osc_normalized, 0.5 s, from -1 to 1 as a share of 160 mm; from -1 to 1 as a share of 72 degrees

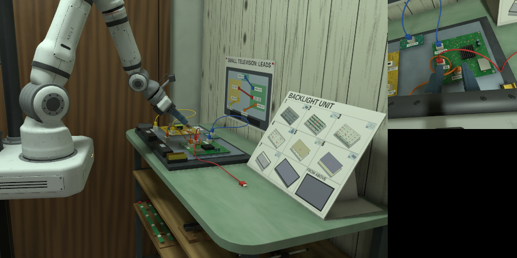R 493 217 139, 73 12 -68, 9 -99 -7, 31. Base. Camera 330 -1092 426, 15 96 -24, 99 -15 2

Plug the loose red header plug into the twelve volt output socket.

[0.087, -0.329, 0.132, 0.282, -0.009, -0.411, 0.44, 0.000, 0.000, 0.000]
